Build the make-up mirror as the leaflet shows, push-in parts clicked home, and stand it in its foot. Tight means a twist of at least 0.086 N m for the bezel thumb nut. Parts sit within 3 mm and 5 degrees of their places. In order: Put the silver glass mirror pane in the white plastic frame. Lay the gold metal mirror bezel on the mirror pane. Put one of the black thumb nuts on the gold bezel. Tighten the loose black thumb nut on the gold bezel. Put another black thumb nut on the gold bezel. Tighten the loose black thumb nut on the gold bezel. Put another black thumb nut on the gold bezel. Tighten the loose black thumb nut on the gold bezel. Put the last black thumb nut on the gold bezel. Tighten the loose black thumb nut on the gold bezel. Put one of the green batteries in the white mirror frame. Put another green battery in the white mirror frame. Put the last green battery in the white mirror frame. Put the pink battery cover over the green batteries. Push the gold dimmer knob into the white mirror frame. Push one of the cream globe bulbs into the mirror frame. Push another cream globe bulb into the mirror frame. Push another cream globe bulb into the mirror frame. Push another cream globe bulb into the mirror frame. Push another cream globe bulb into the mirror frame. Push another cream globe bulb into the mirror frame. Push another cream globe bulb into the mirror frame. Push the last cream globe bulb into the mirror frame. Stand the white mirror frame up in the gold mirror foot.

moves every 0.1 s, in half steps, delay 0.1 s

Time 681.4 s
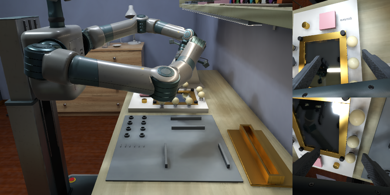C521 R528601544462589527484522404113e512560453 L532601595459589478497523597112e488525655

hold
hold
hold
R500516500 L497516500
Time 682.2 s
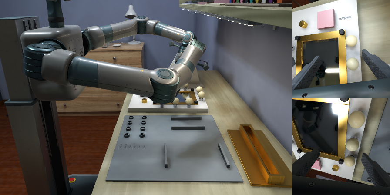C521 R528606544463589527484522404113e512563454 L532606595459588478497522597112e489528654

R498550501500500500500 L498548497
R497546502 L496544495
R498540504 L497538492
R499528508 L496526488
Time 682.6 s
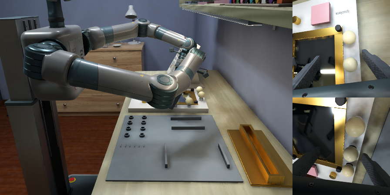C521 R529615545462589527484522404113e511568454 L532614595458588478497522597112e490532654

R499514513 L498512484
R500502517 L497504480
R500498517 L496498478
R500496520 L497498475
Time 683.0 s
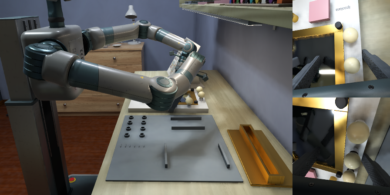C521 R529619546462589526484522404113e510570456 L532618594458588479497522598112e491534653

R501496524 L496498471
R501496524
R501494524507502500506 L497496472494498499507
hold
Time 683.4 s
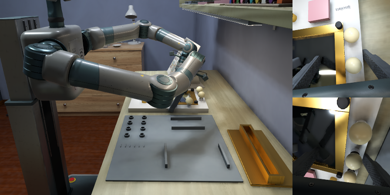C521 R529619547461589523485518403116e511569459 L532618593459589483498518598115e492533651

hold
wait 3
R497472522 L495474474
R497450522e504480499 L495452474
R497426522 L496428471
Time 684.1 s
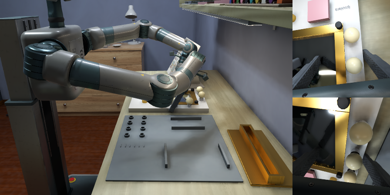C521 R529619547461589522485517403116e511568460 L532619593459590483498517598116e493533651

R494410519509504498500 L495412469
R491410512510504493500 L492410462491498494500
R491412504509504486500 L491412454491498487500
R488412491509504476500 L489412441488498477500e476456518
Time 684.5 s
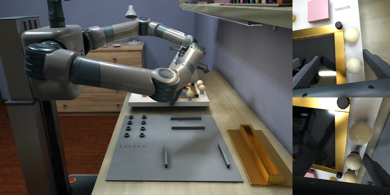C521 R529609546462590522485518403116e512562459 L532608593460590483498518598116e491528653

R485410479508504467500 L485410429488498467500e468452524
R481408471508504460500 L481408420486500461500e465450523
R479406465507502455500 L480408415486500458500
R482406466507502455500 L482408414486500458500
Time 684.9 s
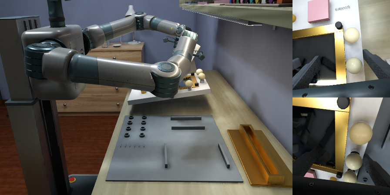C521 R528597540478595521488519403116e513554449 L531597587476595482502519598116e485520657

R484408465507500455500 L484410415485500456500
R489414466507500455500 L489414414485502456500
R494416465507500455500 L493416413487502455500
R501420464507500455500 L500420413487504455500
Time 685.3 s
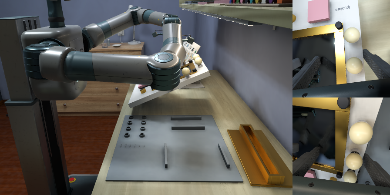C521 R526584531503598519493519402116e512544438 L529584577500598480507520598116e480512660

R507424462507498455500 L505422412487504455500
R513428463508498454500 L512426412484506455500e498466487
R517432463508496454500 L515430412484506455500
R523434463508496454500 L520436413486506453500
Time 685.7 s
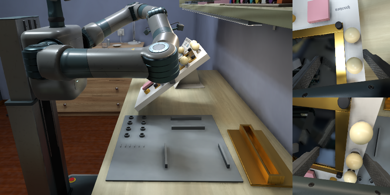C521 R528573521528595517497518402116e509536430 L531574567525595479512519598116e478506659

R527438463506494454500 L525438412488506454500
R533444463506494454500 L530442413488508454500
R537448463506494454500 L535446412488510454500
R543452464506494454500 L542450412487510452500
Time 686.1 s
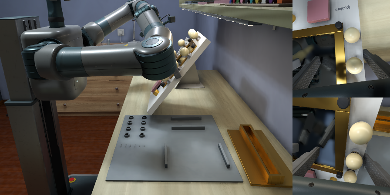C521 R533565512551585515502516401116e505531420 L536566558548585477516517597116e480501654

R550454463506494454500 L548454413488510454500e542504456
R558460464504492455500 L555458412488510454500e547510453
R565466464504492455500 L560464413490510456500e552520449
R569472466502492456500 L566470414491512457500e555532450
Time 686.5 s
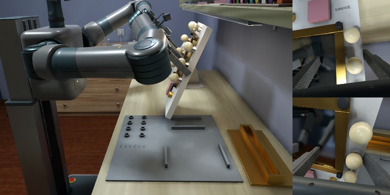C521 R542560502570570514505514401116e501531411 L545560548567570475521514597116e486501648

R571476468502492456500 L567474416491512457500e556542448
R569476472502490459500 L565476420492512459500e555548450
R562478477502490462500 L559476424492512462500e549546452
R548480484501490467500 L545478432493512468500
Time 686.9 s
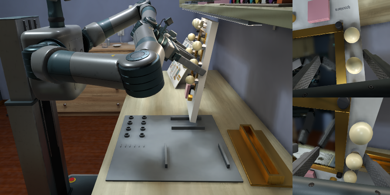C521 R554558493585552512508511401116e495537402 L557558539581552474524511596116e494506639

R532482496501490474500 L530480443495512476500
R514484509 L512482456497512485500
R504484519503488490500
hold
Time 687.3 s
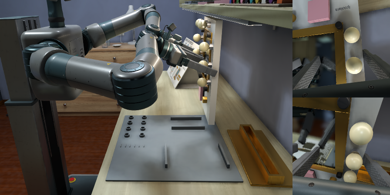C521 R562557487591540511508508401115e492542397 L565557533588540473526508596115e500510634

hold
hold
R502486509 L498486457
R510486490 L508486437
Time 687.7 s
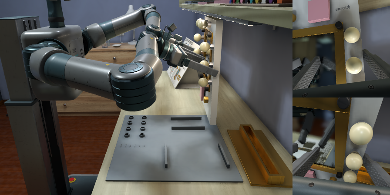C521 R562557487591540511509508401115e491542396 L565557533588539473526508596115e500511634

R522484462 L518486410e533504436
R529484441 L524484388e540502416
R535484427 L529484374e542502402
R536484421504490495500 L530482369e540504396
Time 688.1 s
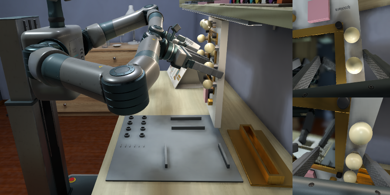C521 R566557479591540512509508401115e485543389 L569557525588540473526508596115e504511626

R536484421 L531484367e536506394
R536484421 L533482369e532508392
R537482423 L533484369e528510393
R537482423 L533484369e523510393
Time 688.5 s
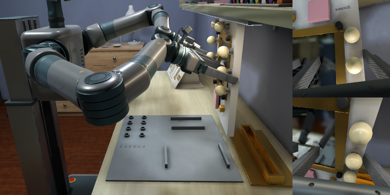C521 R573557461591540512509509401115e474543379 L577557508588540473526508596115e510511609

R537482423 L533484369e519514391
R539482422 L532482367e515514392
R539482422 L530482369498512494500e511518387
R539482424 L530482369e507520388
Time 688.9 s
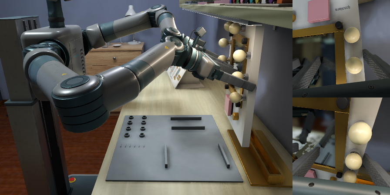C521 R580557444591540512509509401115e464543372 L584557490588540473526508596115e513512592

R538480427 L529482371e503522389
R536480431 L527482378e499524391
R531482445 L521482390e496524404
R524486462 L512486409e495522419
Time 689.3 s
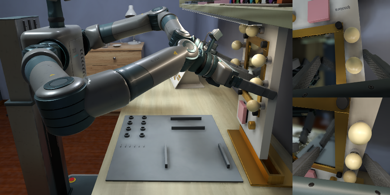C521 R587557427591540512509509401115e458542368 L592557473588540472527508596115e514514574

R515492487 L503494433
R508496507 L496498454
R501494522 L491498467
R499490528
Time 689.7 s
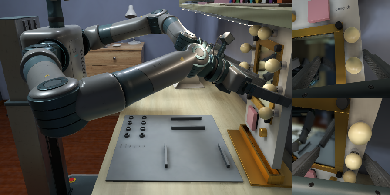C521 R591558417591539512509509401115e456542367 L595558464588539472527508596115e514517565

hold
hold
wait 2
R496486535502488496500 L486486481498508497500
R497488537503488498500 L484490482499508498500
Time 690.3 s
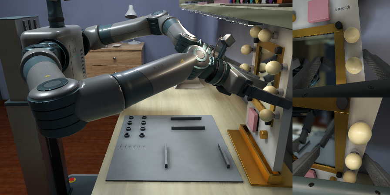C521 R591559417591539512509509401115e456542367 L596559463588539472527508596115e514518564

R497494537 L484494482
R498498534 L483498480
R498500534502488496500 L485500479
R498500534 L485502479
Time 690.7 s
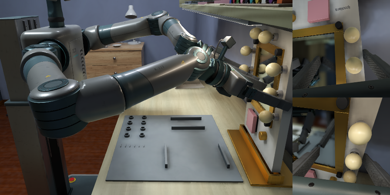C521 R592561417591540513509510401115e456543367 L595561464588540473526507596115e514518564

R497496532
L486492478498510497500
L487490479
hold
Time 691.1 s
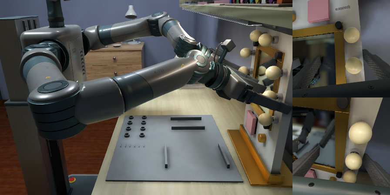C521 R591563417591540513510510401115e456543367 L595562463588540473526507596114e514519563

hold
R497492537 L489496481
R497498537 L489504481
R497506537 L489510481
R497512537 L490518483
